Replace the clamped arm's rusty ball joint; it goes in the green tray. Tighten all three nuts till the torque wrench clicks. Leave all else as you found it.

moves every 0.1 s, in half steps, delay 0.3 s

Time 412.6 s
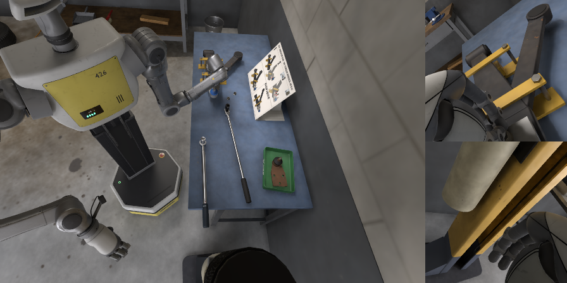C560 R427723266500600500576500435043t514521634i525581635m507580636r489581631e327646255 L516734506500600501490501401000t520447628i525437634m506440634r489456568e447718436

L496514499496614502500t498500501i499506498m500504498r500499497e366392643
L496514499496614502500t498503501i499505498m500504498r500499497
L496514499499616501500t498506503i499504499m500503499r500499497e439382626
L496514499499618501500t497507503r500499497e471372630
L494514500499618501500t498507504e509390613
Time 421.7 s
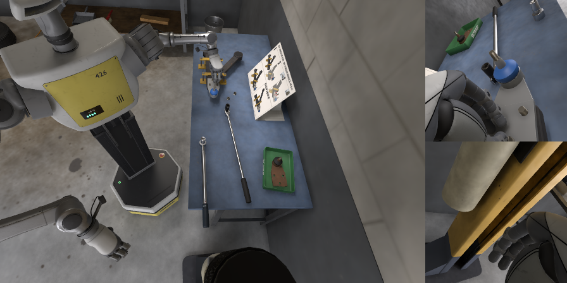C560 R427723266500600500576500435043t514521634i525581635m507580636r489581631e327646255 L518733504500600500436500577009t518454630i525430635m507429635r489457571e421676498

L480518503500380500500t492546505e479600368
L483518501500382500500e514608357
L483518498499382501500t492546504e556614344
L481520496499382504500t492547504e585602349
L483520492499380504500
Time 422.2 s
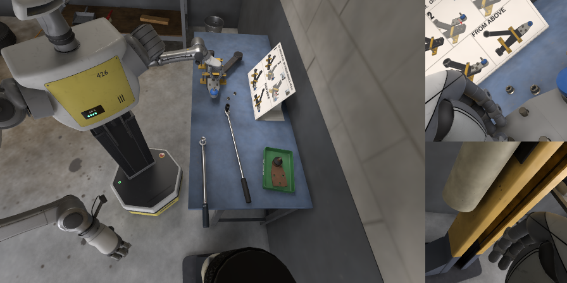C560 R428723266500600500576500435043t514521634i525581635m507580636r489581631e327646255 L519733506501600500401501484009t518454630i525430635m507429635r489457571e413698471

L484520491499378504500t492547504
L487520490497378503500t492548504
L490520488497380503500
L493520487497380503500e634514442
L497520486499380501500e645500445
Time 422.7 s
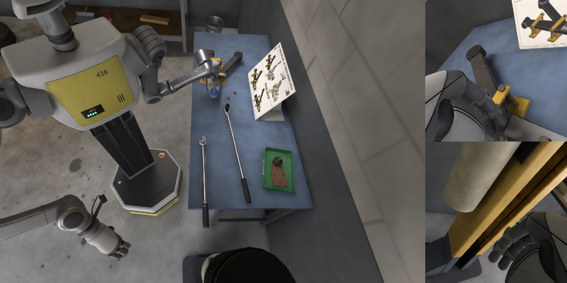C560 R428723267500600500576500435043t514521634i525581635m507580636r489581631e327646255 L517733507501600501464501407009t518455630i525430635m507429635r489457571e440717442

L500520486500384503500e665484430
L504520484499422504500e624480438
L508520483499466504500e558488464
hold
L508520486499500501500
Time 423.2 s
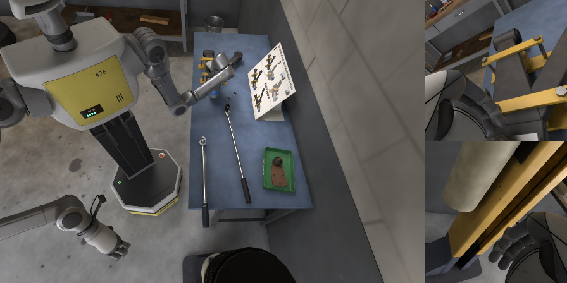C560 R427722267500600500576500435043t514521634i525581635m507580636r489581631e327646255 L515733507501600500560500420012t517458631i525430635m507429635r489457571e476716428

Lt494532505i500501500m500502500
Lt497514505i500504500m500505500
L510520487499502501500t498510504m500505500e506500479
L508520488499504501500t498510504i500505500m500505500e511498474
L505518494499504501500t498511505i500505500m500505500e509498476
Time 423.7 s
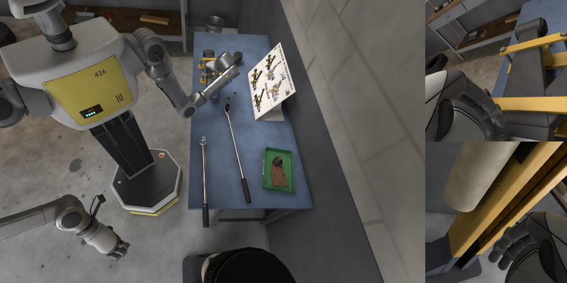C560 R427722267500600500576500435043t514521634i525581635m507580636r489581631e327646255 L515733507501600501565500424010t518457630i525430635m506430636r489457571e478715427

L503516497499510501500t497513506e505500474
L503516500499522501500t497513506i500500499e496502469
L500516500499554501500t497508503i499505498m500504498r500500499e455514474
L501518499500590503500t498500500i498509497m500508496r500500497e405524487
L500516500500610503500t498499499i498510497m500508495e373526507
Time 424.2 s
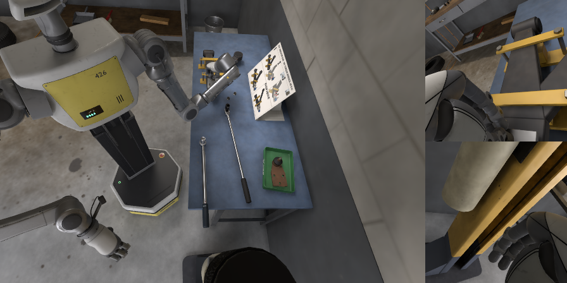C560 R427723266500600500576500435043t514521634i525581635m507580636r489581631e327646255 L516733505501600500560500420000t519448629i526436636m506437636r489457571e480715422

L500516500499614501500t498500501m500507497r500500497e370518521
L499516499497616500500t498502502i499508498m499506498r500500497e404508511
L499514499497616500500t498503502m499505498r500500497e446504499
L499516499499614501500t498505502i499507498r500500497e480500503
L499516499501614501500t497507503i499506498m500504498r500499497e471498536
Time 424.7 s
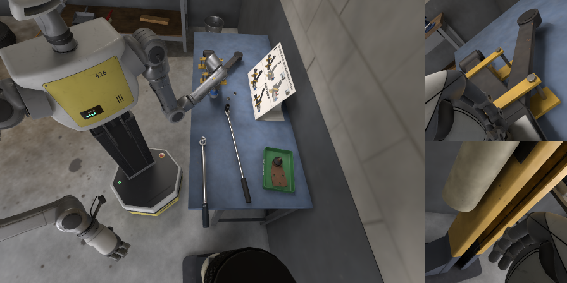C560 R427723266500600500576500435043t514521634i525581635m507580636r489581631e327646255 L516734506500600501482501402000t520447628i525437635m507440634r489457568e455719424

L499514499499614501500t497509504i499505498m501502499r500499497e439492580
L496514499499616501500t497509504r500499497e421482610
L496514499499616501500t497509504
L496514499499614501500t497509504r500499498
L496514499499614501500t497509504
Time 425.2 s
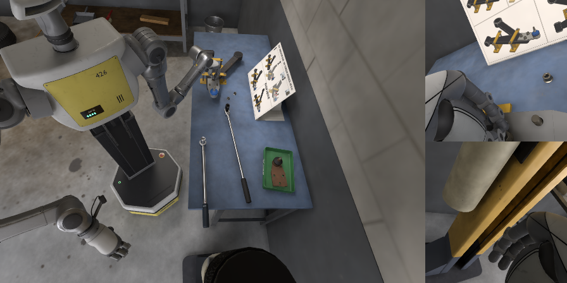C560 R427723266500600500576500435043t514521634i525581635m507580636r489581631e327646255 L517734506500600501407501463000t520447628i526437635m507440634r489456563e444718439

L494514500499616501500
L494514500499616501500t498508504i499504499r500499499e479418642
L494514500499614501500e483396649
L492514503499614501500t498507503i499504499m499503499e502380647
L493514504497608503500t498507503e530390619
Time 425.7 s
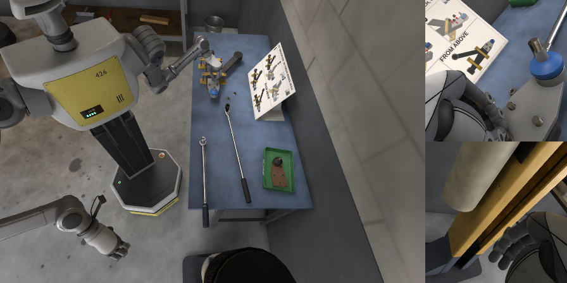C560 R427723266500600500576500435043t514521634i525581635m507580636r489581631e327646255 L518734506501600501420500560000t519448629i526438635m507440634r489455561e436703474

L492514506497574503500t498507503e532428571
Lt498508503m500502499
L492514506499506501500t498508504
Lt498508504r500500501
L493514507500502500500t498508504
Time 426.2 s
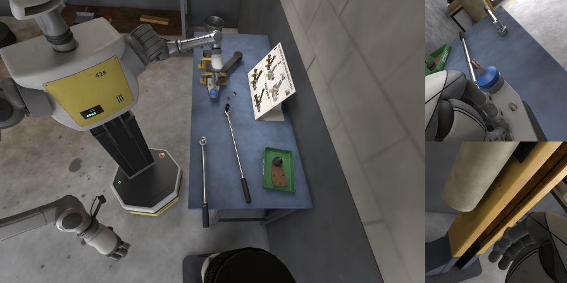C560 R427723266500600500576500435043t514521634i525581635m507580636r489581631e327646255 L518734505500600500490500600000t519448629i525438635m506440634r489454560e440681498

L493514507501520501500e512488511
L495514506501544501500i500503499e526464530
L495514506501566501500t498509504e541436547
L495514506500576503500m500501500r500500501e552436541
L495514509500556503500t497509504e540462521
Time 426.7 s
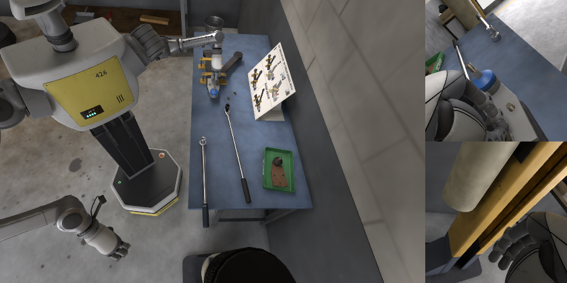C560 R427723266500600500576500435043t514521634i525581635m507580636r489581631e327646255 L517734505501600500500500600000t519448629i525438635m506440634r489454561e442678501

Le519490507
Lt497510504i499502499r500501501
Lt497511504
Lt497511504r500501502
Lt497513505i499500500m500498500r500501503
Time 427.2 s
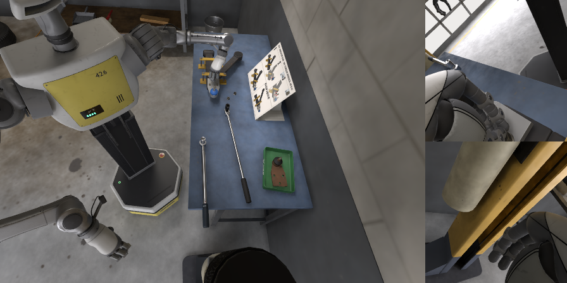C560 R427723266500600500576500435043t514521634i525581635m507580636r489581631e327647255 L517734505500600500541500591000t519448629i526438635m507440635r489454562e450669507

L496514507501498501500t496517505i500496500m500494500r500501506
L496514507500490500500t496521505i500492500m500490500r500502507
L495514509500476500500t496522505r500501506
L495514509501442501500t495526506
L496514510501406501500t495529507
